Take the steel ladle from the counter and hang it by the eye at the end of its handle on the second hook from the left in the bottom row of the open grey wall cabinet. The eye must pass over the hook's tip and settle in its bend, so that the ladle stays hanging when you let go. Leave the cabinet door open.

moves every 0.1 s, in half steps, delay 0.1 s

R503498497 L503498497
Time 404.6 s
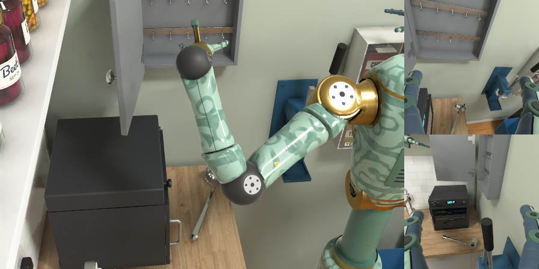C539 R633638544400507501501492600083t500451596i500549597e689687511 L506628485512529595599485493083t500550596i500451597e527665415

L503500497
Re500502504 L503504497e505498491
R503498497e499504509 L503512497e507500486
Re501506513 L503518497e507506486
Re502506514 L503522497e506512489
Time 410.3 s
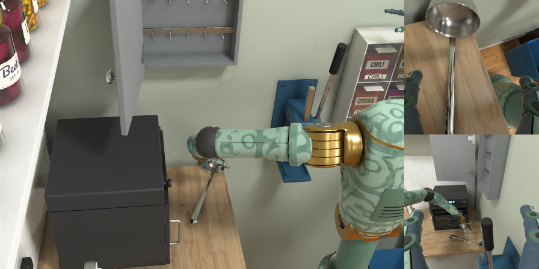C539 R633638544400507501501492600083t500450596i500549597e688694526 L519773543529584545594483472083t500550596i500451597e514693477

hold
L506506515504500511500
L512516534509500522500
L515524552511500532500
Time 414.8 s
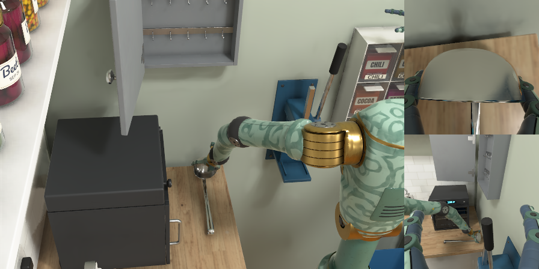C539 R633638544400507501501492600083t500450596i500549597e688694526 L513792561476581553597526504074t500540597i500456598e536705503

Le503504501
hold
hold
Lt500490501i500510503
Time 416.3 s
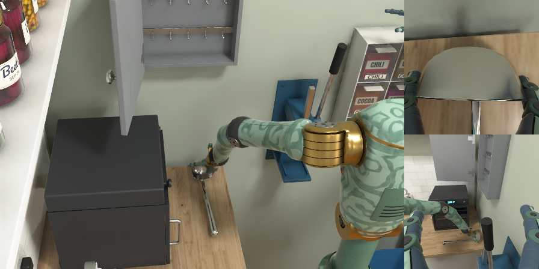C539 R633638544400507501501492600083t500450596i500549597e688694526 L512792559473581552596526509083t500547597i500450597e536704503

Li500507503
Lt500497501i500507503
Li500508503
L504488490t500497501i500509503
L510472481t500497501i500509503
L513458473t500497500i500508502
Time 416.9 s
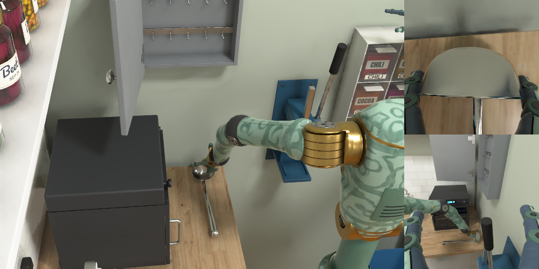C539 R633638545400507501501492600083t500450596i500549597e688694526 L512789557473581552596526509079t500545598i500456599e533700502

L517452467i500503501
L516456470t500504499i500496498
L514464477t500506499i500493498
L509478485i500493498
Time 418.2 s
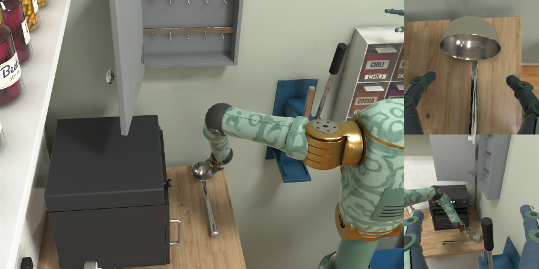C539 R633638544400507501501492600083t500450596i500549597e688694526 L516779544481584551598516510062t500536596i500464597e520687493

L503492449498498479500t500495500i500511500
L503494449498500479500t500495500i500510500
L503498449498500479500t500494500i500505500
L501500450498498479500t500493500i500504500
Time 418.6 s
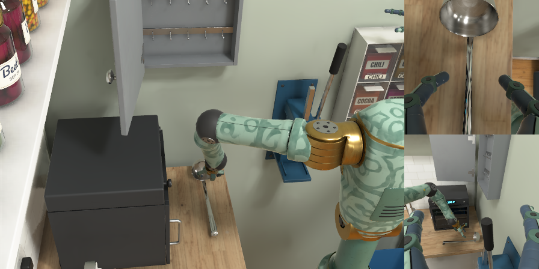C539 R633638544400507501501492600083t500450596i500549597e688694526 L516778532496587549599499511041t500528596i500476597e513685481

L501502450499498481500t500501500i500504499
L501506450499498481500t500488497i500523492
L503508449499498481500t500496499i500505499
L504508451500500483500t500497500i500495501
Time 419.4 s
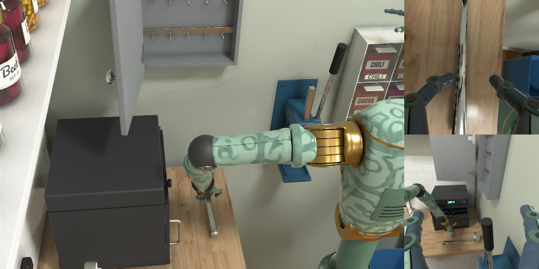C539 R633638544400507501501492600083t500450596i500549597e688694526 L516781511518586547595472514031t500521596i500479596e510689461

L502510452500500483500
L500510452500498483500
L501508459498498486500
L503504471499498492500
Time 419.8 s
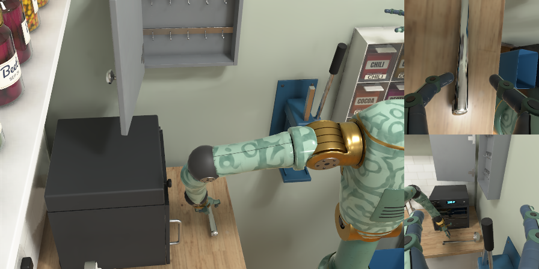C539 R633638544400507501501492600083t500450596i500549597e688694526 L516784503527584546591462515032t500521596i500479596e510691455

hold
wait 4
L503500497
hold
hold
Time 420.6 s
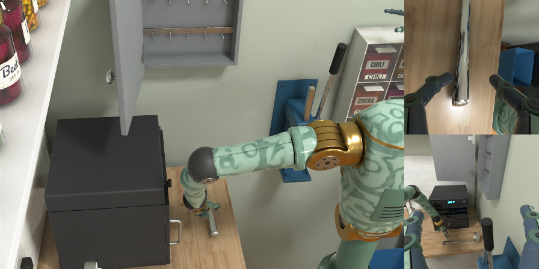C539 R633638544400507501501492600083t500450596i500549597e688694526 L516784501529584546590460516032t500521596i500479596e510691454

L506514498502500499500
L508530499501500497500
L509538501e514546498
L509538505e517548500
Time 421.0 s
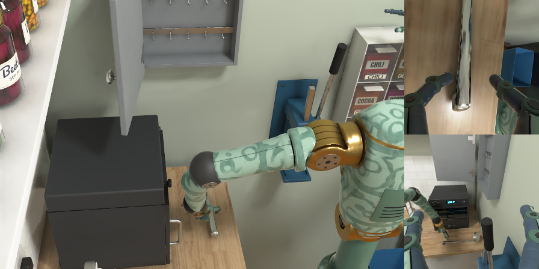C539 R633638544400507501501492600083t500450596i500549597e688694526 L517789501530583546590459515032t500521596i500479596e511694454

L509534505e516542502
L509528507
L509522507
L507518508
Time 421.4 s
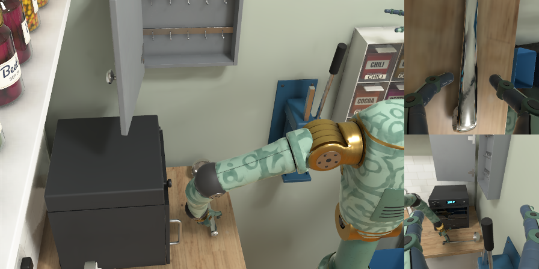C539 R633638544400507501501492600083t500450596i500549597e688694526 L519796503530583546590459516032t500521596i500479596e515704455

L506510504
L504502500
hold
hold
L503498497t500495500i500505500
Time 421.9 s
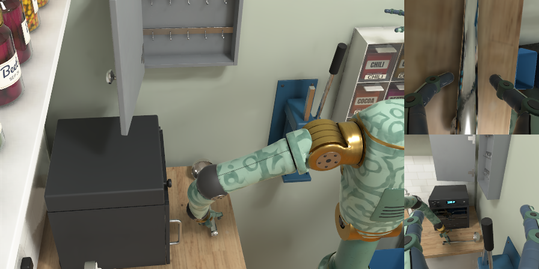C539 R633638544400507501501492600083t500450596i500549597e688694526 L520798504530583546590459516032t500521596i500479596e516706456

L506498498
L508500499t500495500e504506494
L510500498t500495500i500504500e503506492
L513498499t500495500i500504500e502504495
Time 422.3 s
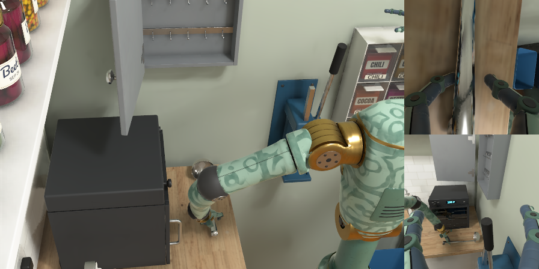C539 R633638544400507501501492600083t500450596i500549597e688694526 L521798504530583546590459516021t500515596i500484596e516707454

L513498501t500495500i500504500
L515500500t500495500i500504500
L513500499t500495500i500504500
L513500499t500495500i500504500
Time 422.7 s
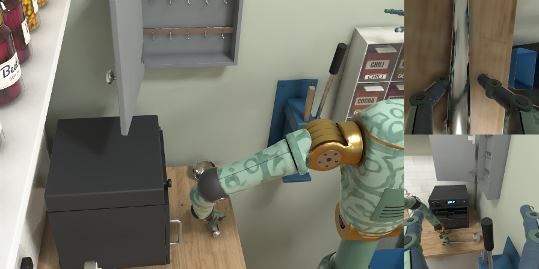C539 R633638544400507501501492600083t500450596i500549597e688694526 L523798504530583546590459516011t500510596i500488597e516707454

L511498500t500495500i500504500
L508498499t500495500i500505500
Lt500496500i500505500
Lt500498499i500502499
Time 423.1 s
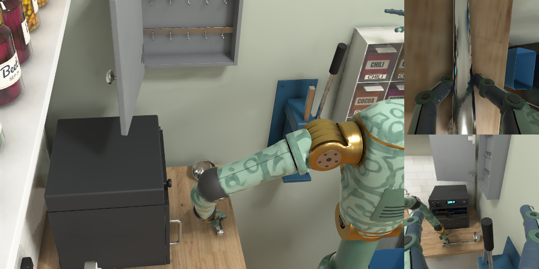C539 R633638544400507501501492600083t500450596i500549597e688694526 L525798504530583546590459515002t500504597i500492597e516707454

Lt500495497i500508496
Lt500495497i500508496
Lt500494498i500508497
hold
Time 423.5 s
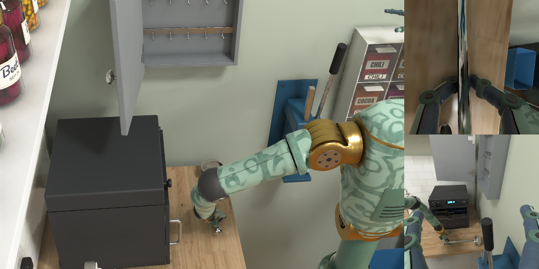C539 R633638544400507501501492600083t500450596i500549597e688694526 L525798504530583546590459515000t500501595i500496595e516707454

Lt500494498i500507497
Lt500493496i500510495
Lt500491495i500513494
Lt500490494i500515492
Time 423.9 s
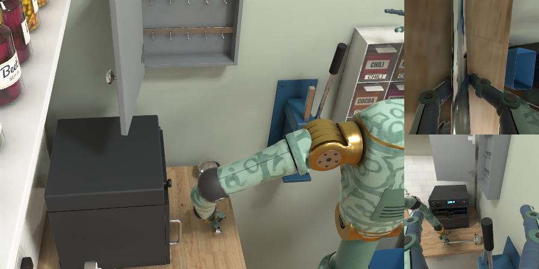C539 R633638544400507501501492600083t500450596i500549597e688694526 L525798504530583546590459516000t500501596i500495596e516707454

Lt500489493i500516491
hold
Lt500495498i500508497
Lt500498499i500504498
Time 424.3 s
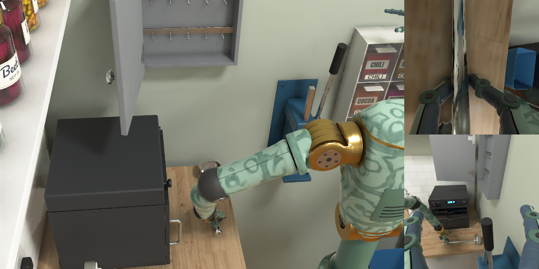C539 R633638544400507501501492600083t500450596i500549597e688694526 L525798504530583546590459515000t500501596i500495596e516707454

L501498497t500502499i500501499
Lt500508500i500496500
Lt500511500i500493500
Li500493501
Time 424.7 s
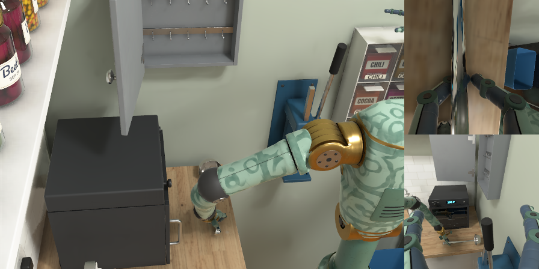C539 R633638544400507501501492600083t500450596i500549597e688694526 L525798504530583546590459516007t500509596i500491596e516707454

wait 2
Lt500499500i500501500
L501498497t500499500
L499496496
L497496497
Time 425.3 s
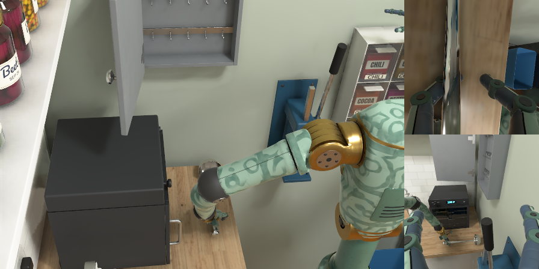C539 R633638544400507501501492600083t500450596i500549597e688694526 L524798504530583546590459516014t500512596i500488597e516707454

L497494497
L494494496
L494494496
L496496495
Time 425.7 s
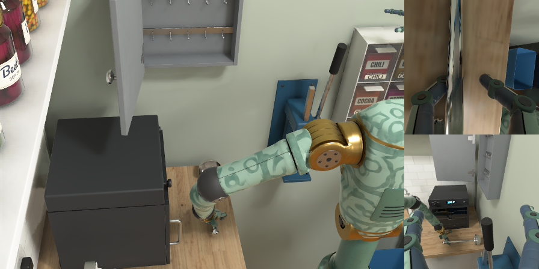C539 R633638544400507501501492600083t500450596i500549597e688694526 L523797504530583546590459516014t500512596i500488597e516706454

L499496496
hold
hold
Li500502500
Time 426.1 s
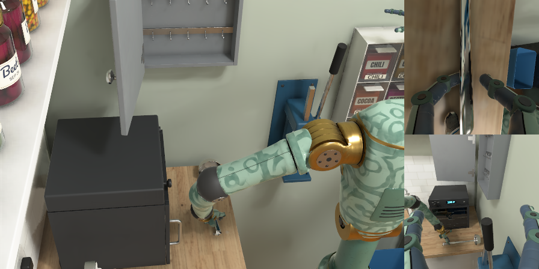C539 R633638544400507501501492600083t500450596i500549597e688694526 L522797504530583546590459516014t500512596i500488597e516706454

L504500499t500496500i500506500
hold
Lt500496500i500506499
L504498499t500496500i500506499
L504500499t500495500i500501499
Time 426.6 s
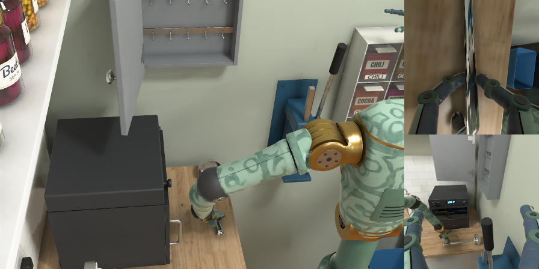C539 R633638544400507501501492600083t500450596i500549597e688694526 L523797504530583546590459516005t500509596i500493597e516706454

L504500499t500496498i500508496
L506500498t500491495i500515492
Lt500488492i500521487e504506494
Lt500488493i500519488
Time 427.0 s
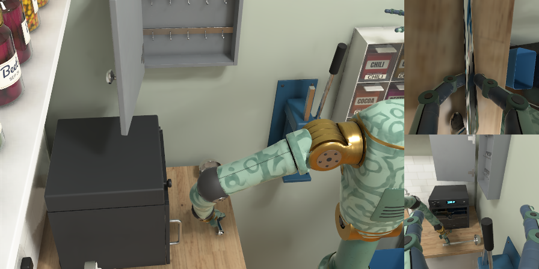C539 R633638544400507501501492600083t500450596i500549597e688694526 L523797504530583546590459516002t500507596i500494596e516706454

L503498497i500518490
Li500517491
Li500516491
hold
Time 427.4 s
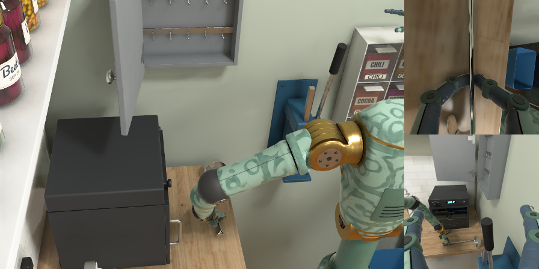C539 R633638544400507501501492600083t500450596i500549597e688694526 L524798504530583546590459516000t500507596i500496596e516707453

hold
L500478500
L497454503496498500500
L494430513486498497500
L491412521477494492500
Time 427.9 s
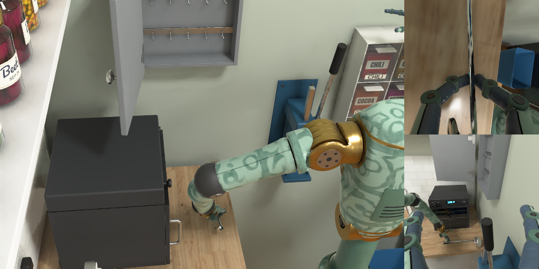C539 R633638544400507501501492600083t500450596i500549597e688694526 L523791505530585544590459517000t500507596i500496596e514702453

L486398525470490489500
L485394528465488488500
L482394535460482486500
L479396545456476483500
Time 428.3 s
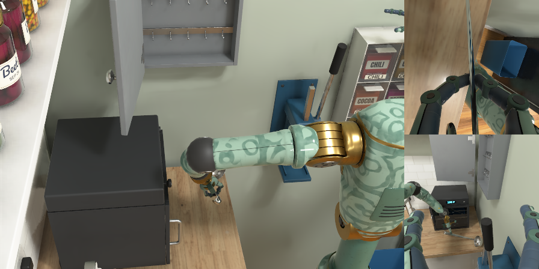C539 R632638545400507501501492600083t500450596i500549597e688694526 L520770511534590526585458533000t500507596i500496596e509685457

L478404552455468479500
L480416551453462476500
L486434545457456474500
L491450536464450476500
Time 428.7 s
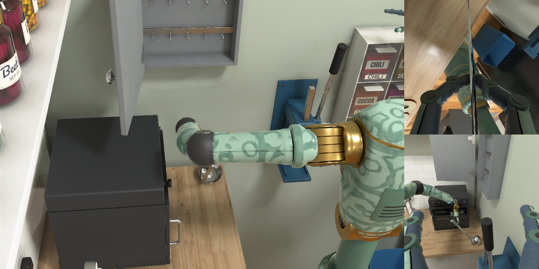C539 R632638545400507501501492600083t500450596i500549597e688694526 L515750523547588504561464570000t500506595i500496596e509685464

L497462529469446476500
L497470525471444477500
L499472524474444478500
L499472524475442480500
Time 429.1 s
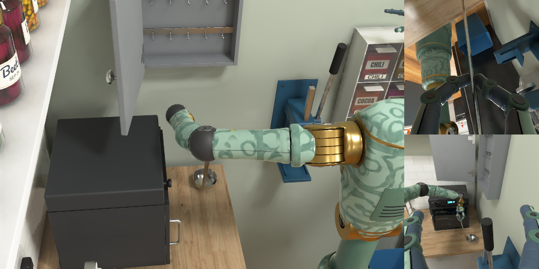C539 R633638544400507501501492600083t500450596i500549597e688694526 L514743528558581506527474593000t500507596i500496596e510687469

L498470522478442479500t500487493i500516492
L495466519486442476500
L494460517491440473500
L495456515498440473500
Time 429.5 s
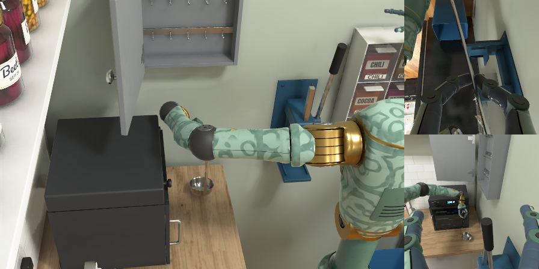C539 R632638545400507501501492600083t500450596i500549597e688694526 L513737534565572523481487597000t500507596i500497596e510687469

L494452513507440474500
L494448513511440474500
L494448511514440475500
L493446509516440476500
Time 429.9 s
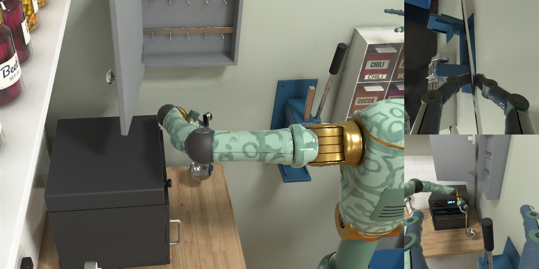C539 R632638544400507501501492600083t500450596i500549597e688694526 L511725538559555559434492574000t500507596i500497596e508680458

L493444509519440477500
L490444508519440482500
L486442508518438486500
L484438509518436491500
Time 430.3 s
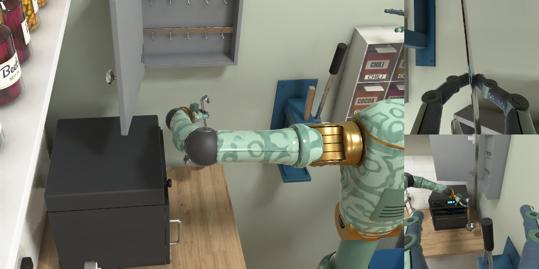C539 R632638544400507501501492600083t500450596i500549597e688694526 L508714541537540584409496542000t500507596i500496596e509673450

L481438506516436496500
L480438504514434498500
L478440505513434501500e503526481
L476438505512434504500
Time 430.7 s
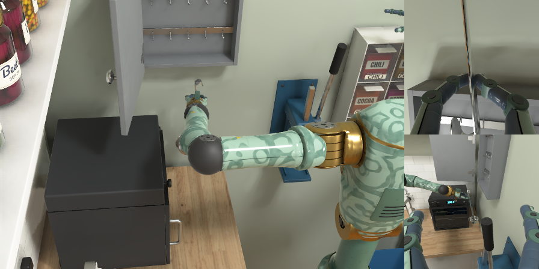C539 R633638544400507501501492600083t500450596i500549597e688694526 L502700543488529595401497489000t500506596i500496596e510672441

L475436508513434506500
L476438510509434505500
L476444510505432507500
L476450510500432506500i500517490
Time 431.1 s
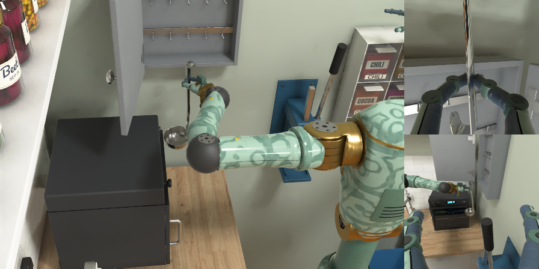C539 R632638544400507501501492600083t500450596i500549597e688694526 L496689545449522583414496448000t500506595i500496597e509674445

L476454510497432508500
L477458512492434507500
L478462511491436506500
L482466509493442505500e515496595
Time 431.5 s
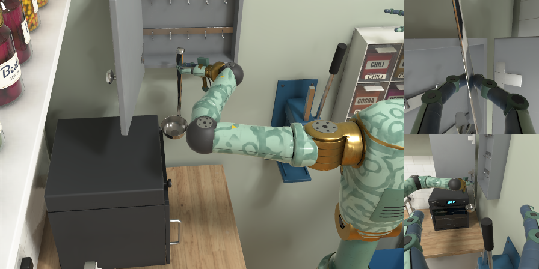C539 R632638545400507501501492600083t500450596i500549597e688694526 L490680548415521548449490414000t500506595i500496597e509676464

L487474505493456505500
L492480501495470504500
L497490499499484503500
L499494498501494502500
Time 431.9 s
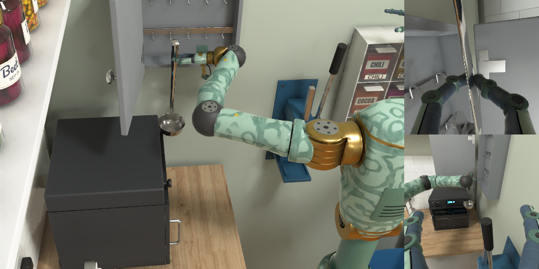C539 R633638545400507501501492600083t500450596i500549597e688694526 L487675549404520521476485404000t500506595i500496597e512675479

hold
hold
L500500515
L496500532
